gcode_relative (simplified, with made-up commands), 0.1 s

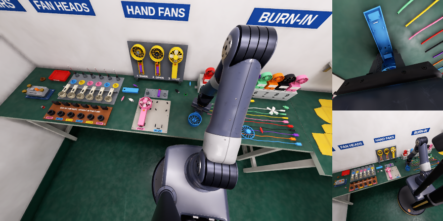R 428 -8 13, 0 0 -100, -37 -93 0, 33. Base. Camera 7 161 743, 49 6 -87, 11 -99 0

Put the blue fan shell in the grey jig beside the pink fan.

G91 G1 X-0.1 Y0.0 Z9.1 A0.0 B0.1 C1.0 S30.2
